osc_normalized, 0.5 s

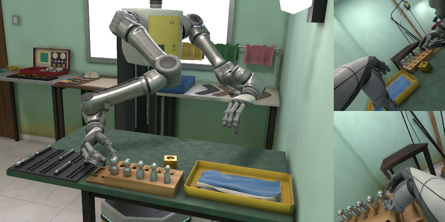R 529 -618 857, 90 14 -42, 15 -99 0, 30, tips 15 28 134, 26 74 135, 7 74 135, -11 44 71. L 716 -213 927, 13 -48 -87, -24 84 -49, 93, tips 10 4 133, 25 -106 136, 6 -106 136, -11 -107 132. Base. Camera 1356 -1152 1303, -69 66 -28, 69 73 2

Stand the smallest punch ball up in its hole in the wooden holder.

[-0.348, -0.053, 0.148, 0.155, 0.320, -0.251, 0.71, 0.001, 0.005, -0.001, 0.000, -0.019, 0.000, 0.000, -0.016, -0.001, 0.004, -0.002, 0.011, 0.000, 0.000, 0.000, 0.000, 0.000, 0.000, -0.81, 0.000, 0.000, 0.000, 0.000, 0.000, 0.000, 0.000, 0.000, 0.000, 0.000, 0.000, 0.000, 0.000, 0.000, 0.000]
